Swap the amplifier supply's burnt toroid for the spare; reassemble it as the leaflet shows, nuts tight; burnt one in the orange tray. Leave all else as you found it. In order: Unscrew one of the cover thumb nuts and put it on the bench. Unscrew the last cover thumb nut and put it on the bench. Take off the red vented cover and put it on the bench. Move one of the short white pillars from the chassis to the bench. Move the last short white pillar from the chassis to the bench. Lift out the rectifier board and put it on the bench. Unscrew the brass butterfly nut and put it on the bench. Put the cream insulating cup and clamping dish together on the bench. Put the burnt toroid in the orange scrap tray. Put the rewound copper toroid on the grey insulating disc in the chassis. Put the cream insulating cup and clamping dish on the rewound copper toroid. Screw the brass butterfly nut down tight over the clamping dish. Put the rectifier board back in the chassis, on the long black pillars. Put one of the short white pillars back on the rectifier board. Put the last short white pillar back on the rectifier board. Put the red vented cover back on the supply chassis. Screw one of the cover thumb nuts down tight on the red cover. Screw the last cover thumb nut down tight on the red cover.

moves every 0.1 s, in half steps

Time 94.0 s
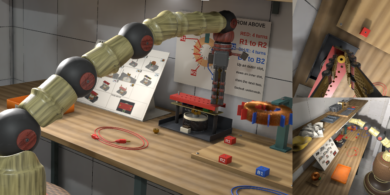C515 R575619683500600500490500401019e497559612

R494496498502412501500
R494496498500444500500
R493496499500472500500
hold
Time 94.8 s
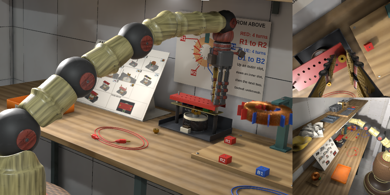C515 R574618684500600500536500407029e497560613

hold
hold
R497498497500546500500
R497498497500592500500
R498498496500616500500
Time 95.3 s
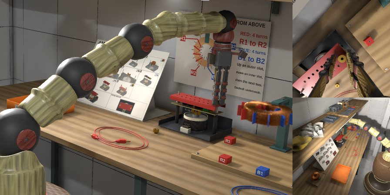C515 R575618684499600500506500400029e497560613

R498496496500618500500
R497496495498620499500
R495498496498618499500
R495498496498618499500
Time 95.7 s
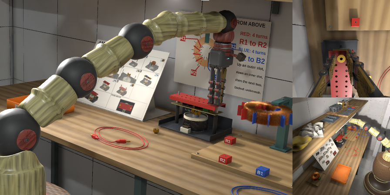C515 R575618683500600500437500422029e497560612

R497496497500618500500
R498496496500618500500
R498498496500618500500
R497498495498618499500
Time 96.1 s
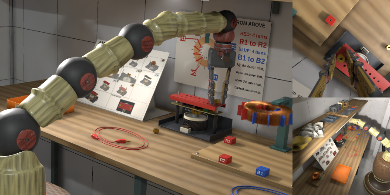C515 R575618683499600500400499504029e497560612

R495498496498618499500
R495496496500618500500
R495498496501618498500
R497496495501620498500
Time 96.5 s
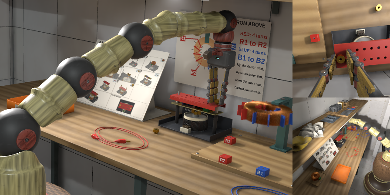C515 R575619683500600500436500577029e497559612

R495496496500620500500
R497496497500618500500
R497498497500618500500
R497496497500618500500
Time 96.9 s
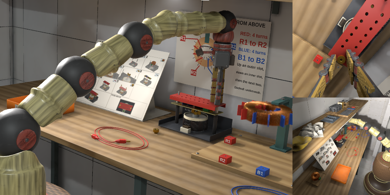C515 R575619683500600500505500600029e497559612

R497496497500618500500
R497498497500618500500
R497498497500618500500
R497496497500618500500
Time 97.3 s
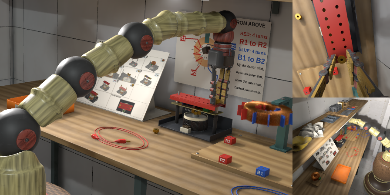C515 R574619683499600500577500563029e497559612

R497496497498614499481
R497498497498588499500
R494498498500556500500
R495498496501526498500
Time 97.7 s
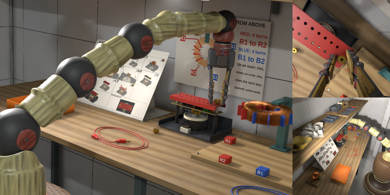C515 R574618684499600500600501495029e497559612

hold
R497496497
hold
hold
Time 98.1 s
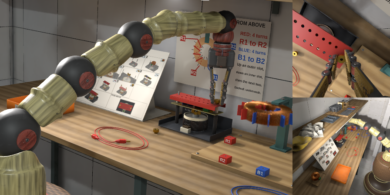C515 R575619683500600500600500491020e497558612

hold
R494496498500454500500
R494496498500408500500
R494496498502382501500
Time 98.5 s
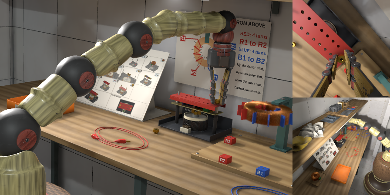C515 R575619683500600500598500521019e497558612

R494496498500380500500
R494496498500380500500
R494496498499380502500
R494494498500380503500
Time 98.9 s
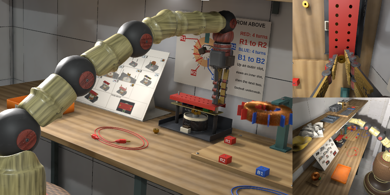C515 R575619683500600500559500581019e497558612

R494494498502380501500
R496496499500380500500
R496496499500380500500
R496496499500380500500
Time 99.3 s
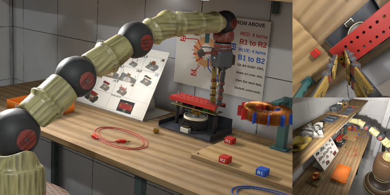C515 R575619683500600500469500595019e497559612

R496496499500380500500
R496494499500380500500
R496494499500380500500
R494496501500380500500
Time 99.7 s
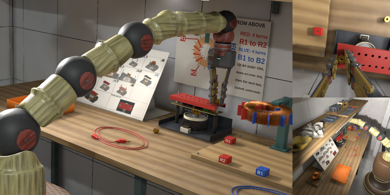C515 R575619683500600500408500540019e497559612

R494496501502380501500
R493496499502380501500
R493494499500382500500
R493494499500382500500
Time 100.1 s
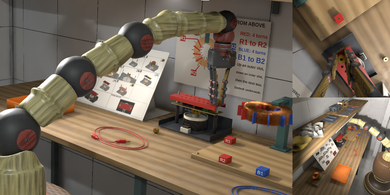C515 R575618683500600500409500459019e497559612

R493494499500380500500
R493496499500380500500
R493496499500380500500
R493496499500380500500
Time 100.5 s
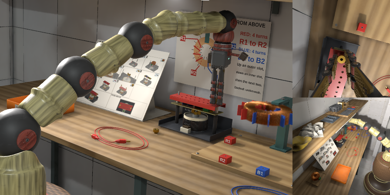C515 R575618683500600500470500405019e497559612

R493496499500386500510
R493496499499412502500
R494496498499442502500
R494496498500472500500
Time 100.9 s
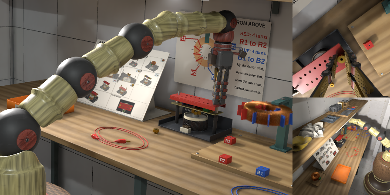C515 R575618684500600500532500405022e497560613

hold
hold
hold
hold
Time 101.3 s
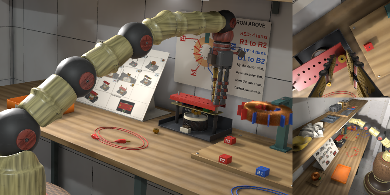C515 R574618684500600500535500406029e497559612

R497496497
hold
hold
hold
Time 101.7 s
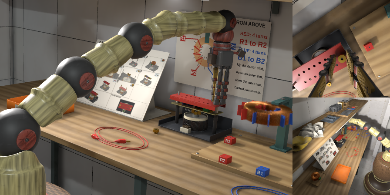C515 R575618684500600500535500406029e497559612

R497498497500546500500
R497498497500592500500
R498498496500616500500
R497498495500618500500
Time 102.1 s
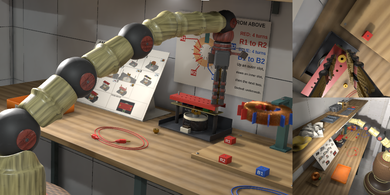C515 R575618684500600500485500401029e497560613

R497496495500618500500
R495496496500618500500
R497496497500618500500
R498498496498618499500
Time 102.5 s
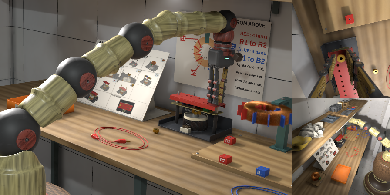C515 R575618684499600500416500445029e497559612

R498498496498618499500
R495498496500618500500
R495498496500618500500
R497496495500618500500
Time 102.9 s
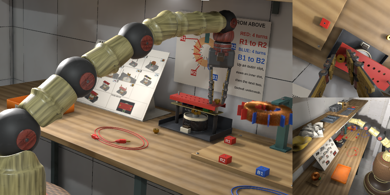C515 R575618683500600500403500525029e497559612

R498498496500618500500
R497496497500618500500
R495498496500618500500
R495496496498618499500
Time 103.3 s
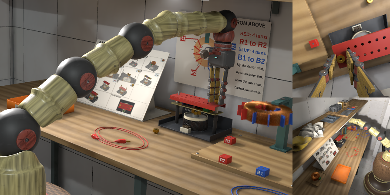C515 R575618683499600500454499589029e497559612

R495496496498620499500
R497496497500620500500
R495498496500618500500
R495498496500618500500
